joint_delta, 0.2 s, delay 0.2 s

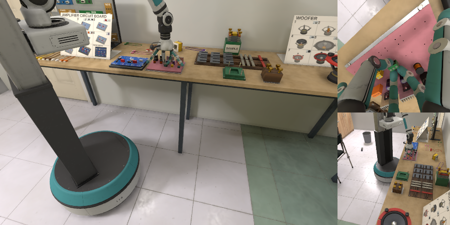R joints 12 51 98 0 31 -46, 589 -113 814, 0 0 -100, 83 56 0, 15, tips 0 -15 147, 110 -36 132, 9 13 147, -9 13 147, -113 -37 129. Torso joints 732. Base. Camera -81 -889 1239, 52 58 -63, 74 -67 -1

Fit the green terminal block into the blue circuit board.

R501502499500498499485t500506498i501499499m496494498r503495498l503501503
